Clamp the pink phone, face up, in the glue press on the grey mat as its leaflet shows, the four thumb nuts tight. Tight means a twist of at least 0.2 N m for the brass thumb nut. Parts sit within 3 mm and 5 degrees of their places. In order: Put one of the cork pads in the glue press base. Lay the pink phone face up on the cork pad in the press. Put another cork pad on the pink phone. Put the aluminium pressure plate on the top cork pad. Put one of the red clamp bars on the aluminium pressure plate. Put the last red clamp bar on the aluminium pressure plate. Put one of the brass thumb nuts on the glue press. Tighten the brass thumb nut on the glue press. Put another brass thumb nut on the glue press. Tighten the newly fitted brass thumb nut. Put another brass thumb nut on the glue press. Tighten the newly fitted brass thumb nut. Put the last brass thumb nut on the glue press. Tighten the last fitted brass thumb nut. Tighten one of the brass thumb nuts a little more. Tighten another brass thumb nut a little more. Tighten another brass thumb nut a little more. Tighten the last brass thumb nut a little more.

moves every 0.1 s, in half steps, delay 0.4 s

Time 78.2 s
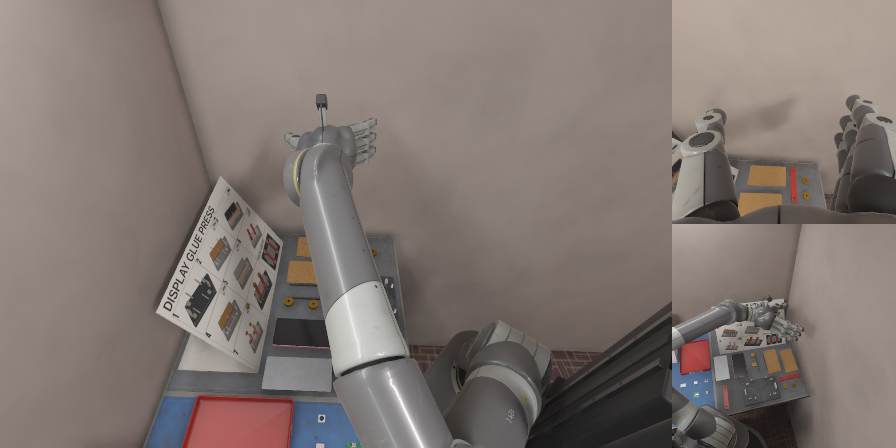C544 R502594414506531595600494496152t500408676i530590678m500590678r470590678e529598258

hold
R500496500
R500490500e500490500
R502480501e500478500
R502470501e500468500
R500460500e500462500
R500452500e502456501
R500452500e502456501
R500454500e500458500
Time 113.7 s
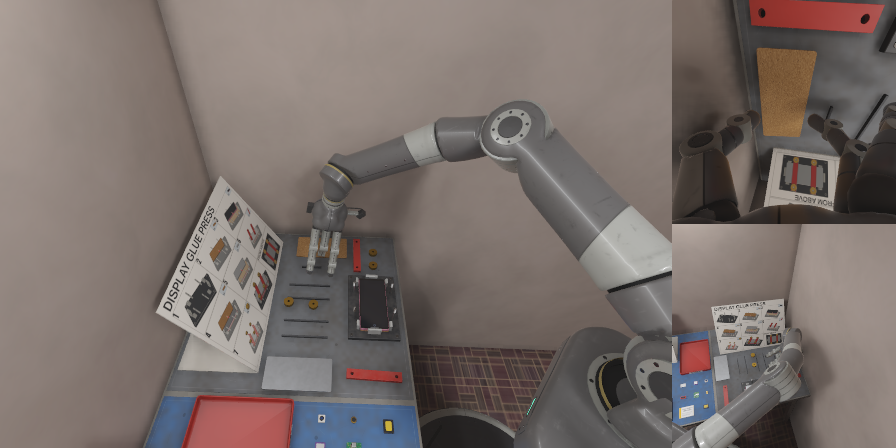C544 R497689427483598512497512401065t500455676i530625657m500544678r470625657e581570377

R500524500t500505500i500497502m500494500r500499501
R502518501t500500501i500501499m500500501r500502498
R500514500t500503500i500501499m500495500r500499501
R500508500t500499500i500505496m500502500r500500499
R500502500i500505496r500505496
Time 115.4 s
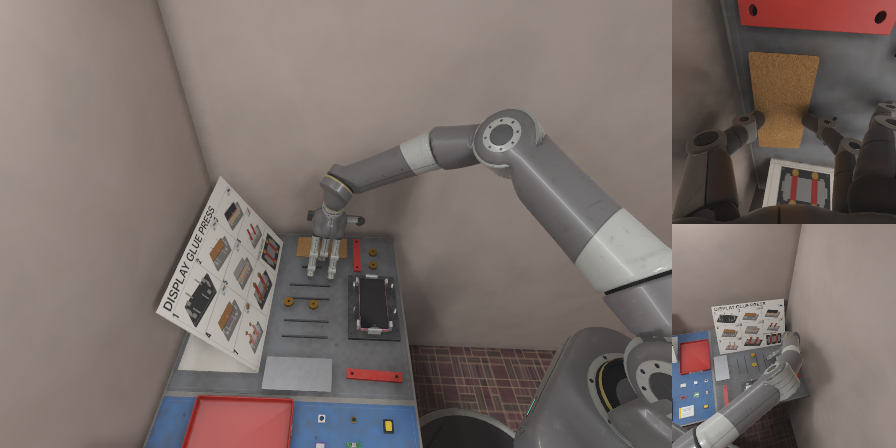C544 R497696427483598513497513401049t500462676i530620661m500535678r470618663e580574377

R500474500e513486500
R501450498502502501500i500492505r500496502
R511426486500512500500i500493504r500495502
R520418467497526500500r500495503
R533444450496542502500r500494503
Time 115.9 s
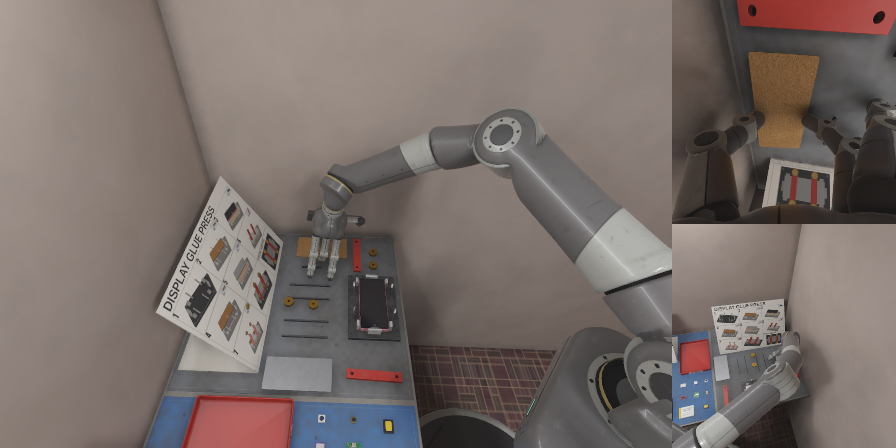C544 R497696427483598513497513401049t500462676i530610669m500535678r470609669e580574377

R543478437494556501500i500497501r500495502
R545496431494560501500
R544496430494560501500i500497501r500497501
R547494430494560501500i500496501r500498501
R548494431494560501500e495450461
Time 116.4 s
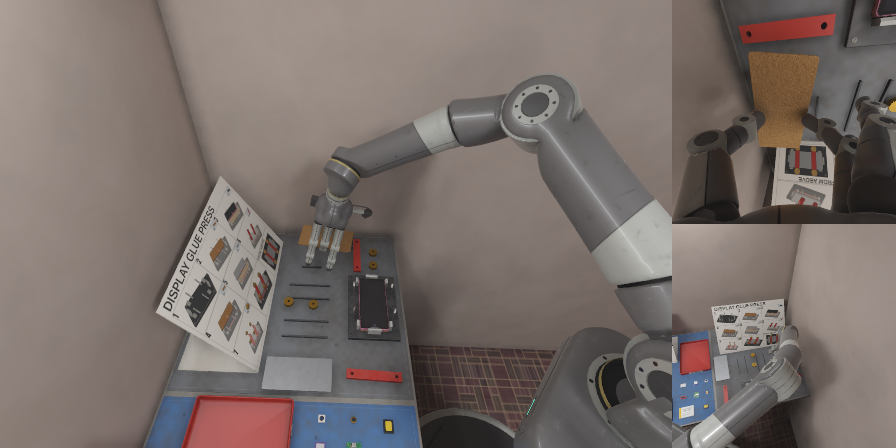C544 R501679420485598516478512403049t500462676i530601674m500535678r470600674e585557372

R548496431495558504500
R548498431495560504500
R545496431496560502500
R545496431498560503500
R544498433498558503500
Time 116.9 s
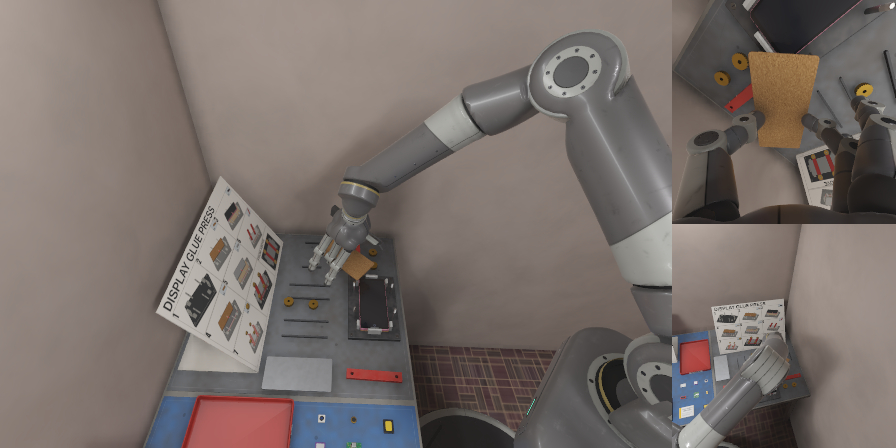C544 R514678401492598518428507431049t500462676i530595676m500535678r470595676e583540361

R541504441498552503500
R530524455499540502500
R520542470499526502500
R509542485498512499500
R504530495
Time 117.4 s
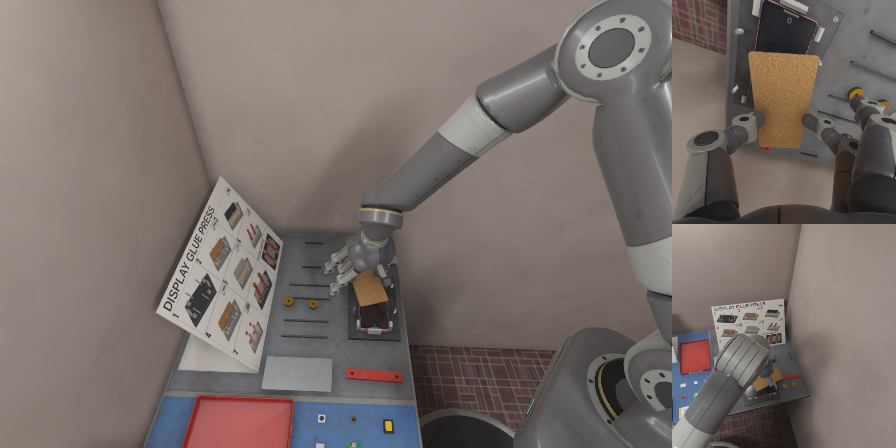C544 R527677383498598518402502481049t500462676i530594676m500535678r470595676e580527348

R500514500500500500500
hold
R501500498
hold
R500502500
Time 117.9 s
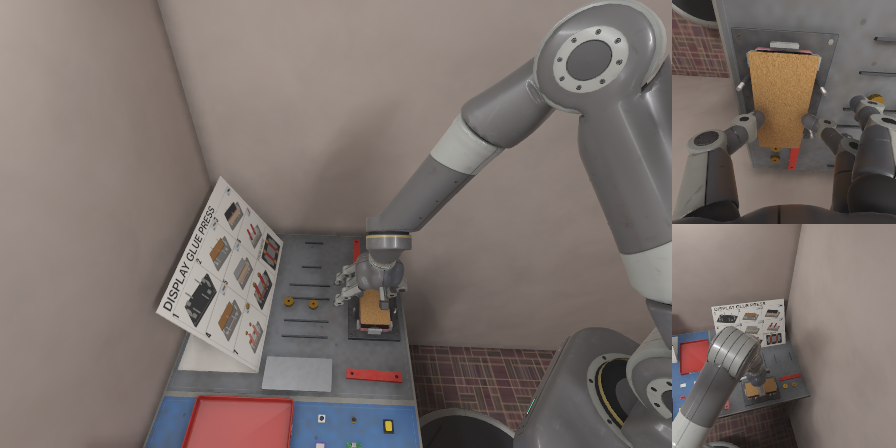C544 R532685375501598517400501503049t500462676i530594676m500535678r470595676e572529345

R499510502
R499518502e494512511
R499520502499498502500
R502516501
R502512501
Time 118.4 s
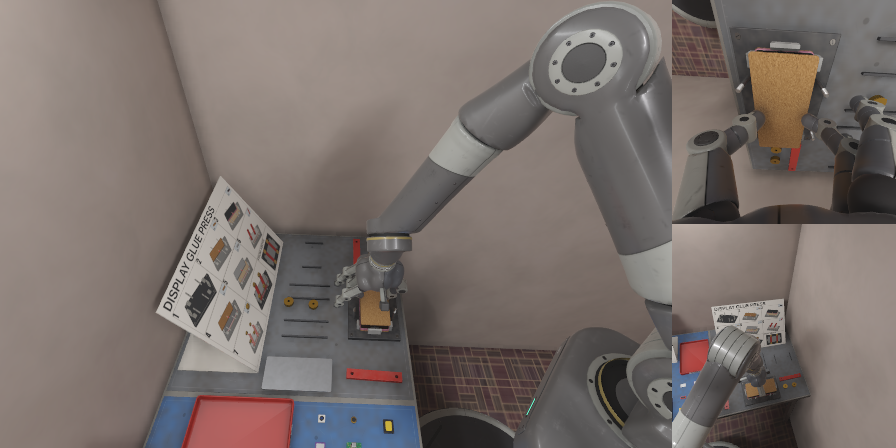C544 R532686375501598517400501503049t500462676i530594676m500535678r470595676e572529345

R500508500i500501500r500501500
R500504500t500503499i500509496m500495499r500509495
Rt500498500i500522488m500502500r500517491
Rt500495500i500522487m500506500r500521487
Rt500494500i500516489m500507500r500519487
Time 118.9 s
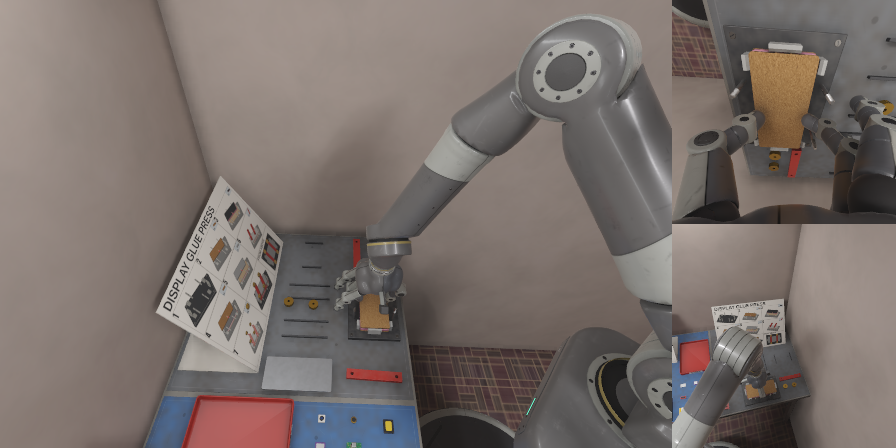C544 R532691376500599517400500502049t500462676i530594676m500535678r470595676e570533347

Rt500494500i500512490m500506500r500514489
Rt500495500r500509492
Rt500496500m500501500
Rt500497500
hold
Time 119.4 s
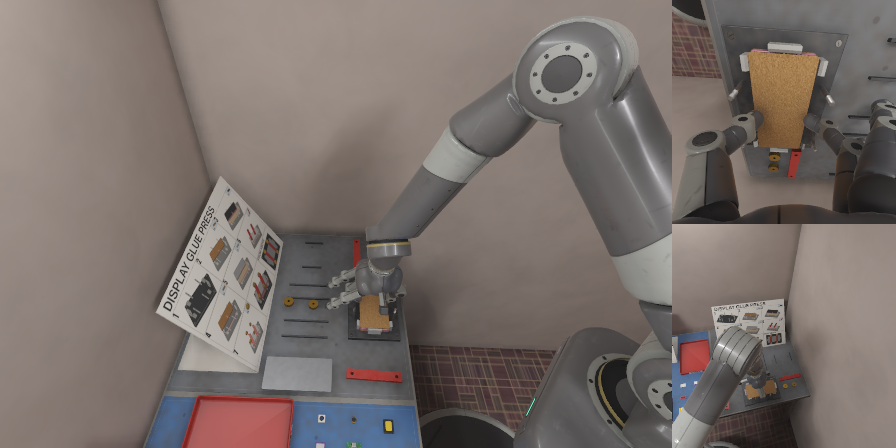C544 R532691376500599517400500502056t500460676i530617664m500539678r470615665e570533347

Rr500501500
Rt500501500
Rt500502500
R500494500t500499500m500502500
R498470499500502500500t500499500
R492446494497508500500
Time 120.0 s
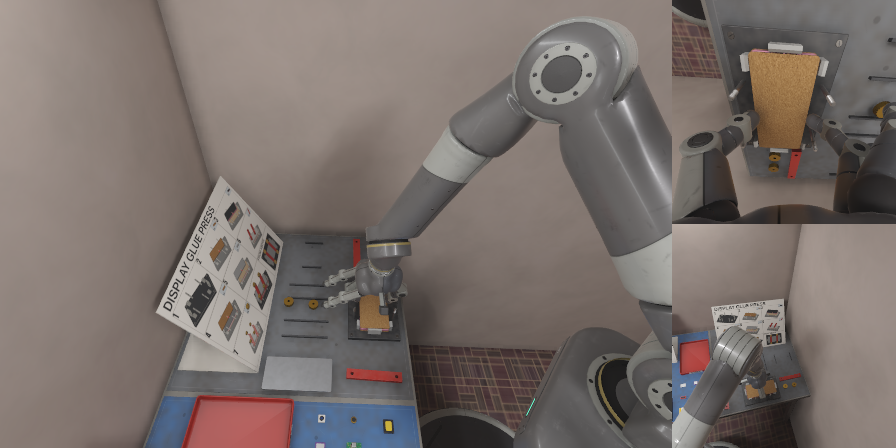C544 R532691376500599517400500502063t500455676i530624657m500541678r470625656e570533347

R474440475489526501500
R453450453480548503500
R437470441474560505500
R433488436470564510500
R435496434471566515500
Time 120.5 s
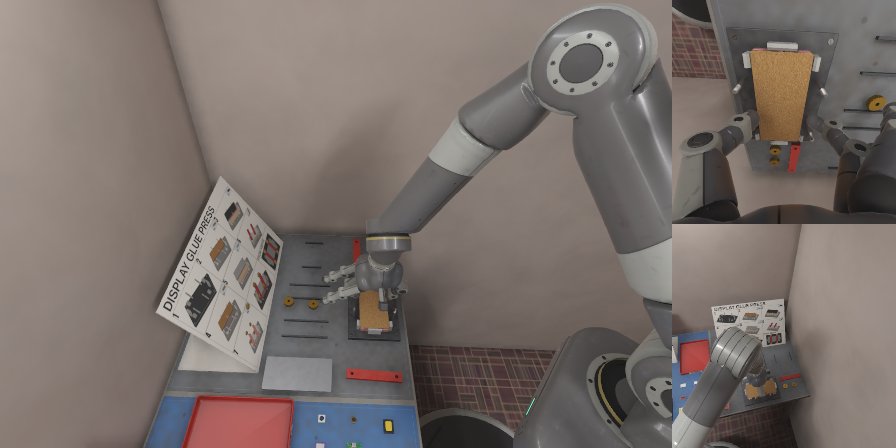C544 R532685375500599516400500505065t500455676i530624657m500543678r470625657e574529346

R436498433474568518500
R435498430476568522500
R435496430480568525500
R439496432484568528500
R437498431485566529500
